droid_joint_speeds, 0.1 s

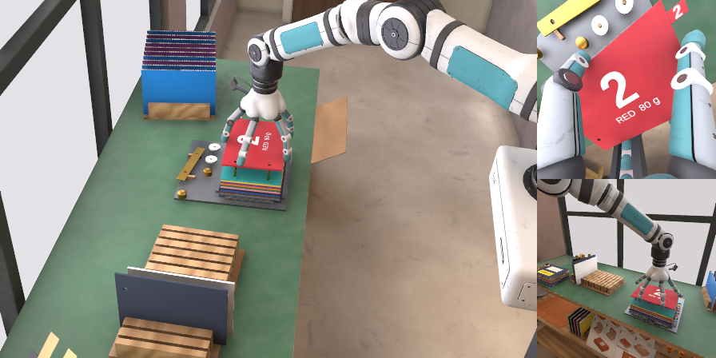R joints 36 76 47 1 56 138, 641 -417 110, 1 0 -100, -100 -10 -1, 153, tips 0 -87 147, 105 -34 136, 49 67 147, -49 67 147, -112 -36 130. Torso joints 841. Base. Camera 414 965 1076, 11 -78 -61, -98 -19 6

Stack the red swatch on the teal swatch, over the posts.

[-0.01, 0.03, -0.02, 0.00, -0.01, 0.01, 0.13, 0.000, 0.000, 0.000, 0.000, 0.000, 0.000, 0.000, 0.000, 0.000, 0.000, 0.000, 0.000, 0.000, 0.000, 0.000, 0.000, 0.000, 0.000, 0.00]
